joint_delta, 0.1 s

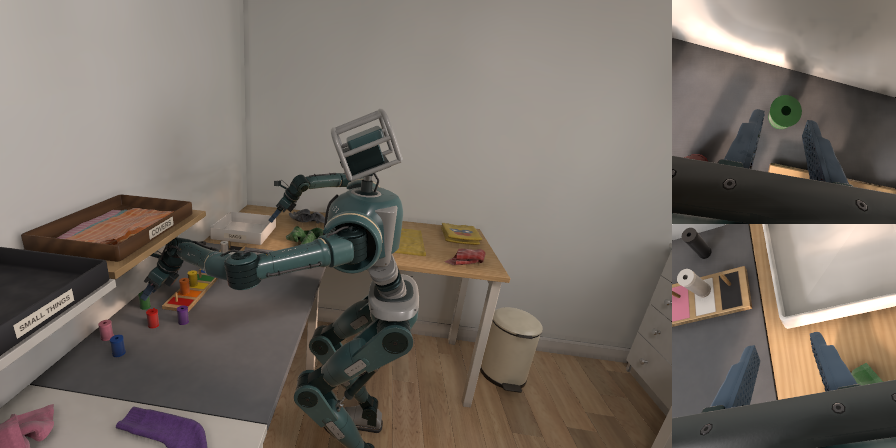R joints 101 83 -98 129 66 -67 -130, 449 -330 144, 58 1 -81, 1 -100 0, 52. L joints 83 37 -90 70 63 -57 -136, 686 253 58, 57 2 -82, 3 -100 0, 40. Torso joints 281. Base. Camera -22 1230 732, 11 -93 -35, -99 -14 6

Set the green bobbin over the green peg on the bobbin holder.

L489480502454506519476500 B500500500
